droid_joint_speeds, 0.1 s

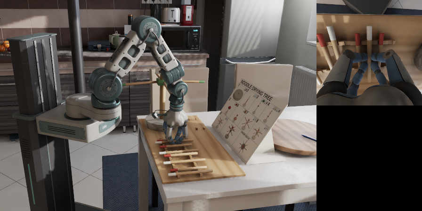R joints 21 -64 32 125 -6 22 -32, 413 180 793, -4 7 -100, 22 97 6, 17, tips 0 -17 156, 18 0 156, 0 18 156, -17 0 156. Torso joints 582. Base. Camera 817 -1086 1439, -34 88 -34, 93 36 1

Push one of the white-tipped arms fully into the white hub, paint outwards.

[-0.01, 0.18, -0.35, -0.17, -0.02, 0.51, 0.07, 0.99, 0.000, 0.000, 0.000, 0.000, 0.000, 0.000, 0.000, 0.000, 0.000, 0.000, 0.000, 0.000, 0.000, 0.000, 0.000, 0.00]
